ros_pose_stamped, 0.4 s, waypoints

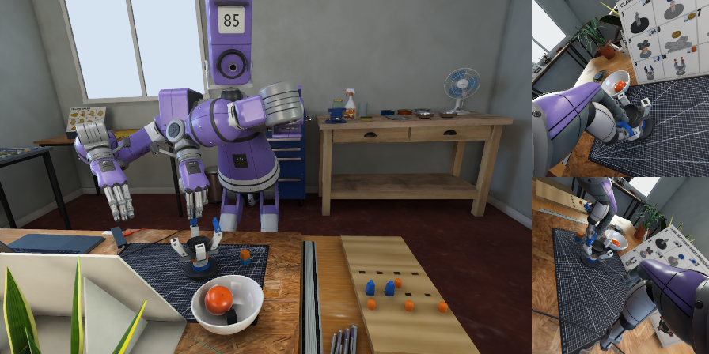R 416 -258 170, 0 -1 -100, 70 71 -1, 96, tips 15 -12 123, 21 106 124, 4 106 125, -13 107 122. L 422 -57 160, -1 -6 -100, -83 -56 4, 8, tips 15 -34 125, 24 -56 126, 6 -57 125, -10 -43 55. Base. Camera 1081 223 479, -94 -11 -32, -11 99 -4
right_pose: {position: {x: 0.4163, y: -0.2580, z: 0.1705}, orientation: {x: 0.380, y: 0.925, z: -0.003, w: 0.000}}
right_gripper: {position: 0.0960}
right_thumb: {thumb_x: 0.0151, thumb_y: -0.0121, thumb_z: 0.1230}
right_index: {index_x: 0.0211, index_y: 0.1057, index_z: 0.1242}
right_middle: {middle_x: 0.0040, middle_y: 0.1064, middle_z: 0.1253}
right_ring: {ring_x: -0.0125, ring_y: 0.1068, ring_z: 0.1216}
left_pose: {position: {x: 0.4225, y: -0.0571, z: 0.1597}, orientation: {x: 0.882, y: -0.470, z: 0.009, w: 0.028}}
left_gripper: {position: 0.0083}
left_thumb: {thumb_x: 0.0145, thumb_y: -0.0336, thumb_z: 0.1247}
left_index: {index_x: 0.0241, index_y: -0.0565, index_z: 0.1265}
left_middle: {middle_x: 0.0059, middle_y: -0.0574, middle_z: 0.1248}
left_ring: {ring_x: -0.0100, ring_y: -0.0429, ring_z: 0.0554}
base: {forward: 0.0000, left: 0.0000, turn_left: 0.000}

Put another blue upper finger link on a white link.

right_pose: {position: {x: 0.4164, y: -0.2582, z: 0.1709}, orientation: {x: 0.380, y: 0.925, z: -0.003, w: 0.001}}
right_thumb: {thumb_x: 0.0149, thumb_y: -0.0120, thumb_z: 0.1231}
right_index: {index_x: 0.0211, index_y: 0.1056, index_z: 0.1243}
right_middle: {middle_x: 0.0039, middle_y: 0.1063, middle_z: 0.1253}
right_ring: {ring_x: -0.0126, ring_y: 0.1067, ring_z: 0.1216}
left_pose: {position: {x: 0.4224, y: -0.0569, z: 0.1576}, orientation: {x: 0.885, y: -0.465, z: 0.011, w: 0.023}}
left_gripper: {position: 0.0000}
left_thumb: {thumb_x: 0.0181, thumb_y: -0.0477, thumb_z: 0.1207}
left_index: {index_x: 0.0221, index_y: -0.0479, index_z: 0.1236}
left_middle: {middle_x: 0.0064, middle_y: -0.0534, middle_z: 0.1226}
left_ring: {ring_x: -0.0099, ring_y: -0.0427, ring_z: 0.0556}
